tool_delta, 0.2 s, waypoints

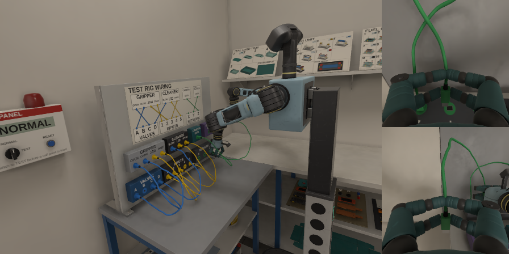R 278 333 1412, 0 100 0, -61 0 -80, 0, tips 19 -5 106, 19 5 106, -19 13 107, -19 -12 107. L 128 529 1296, -11 99 8, -59 0 -80, 0, tips 19 6 107, 19 -5 106, -19 -12 107, -19 13 107. Base. Camera 602, -2 23 97, 100 8 0

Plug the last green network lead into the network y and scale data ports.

R500501500500500500501t500510491i500484484m500481483r500519483 L481509512500499500501t500489489i500516484m500519483r500482484 B500500500
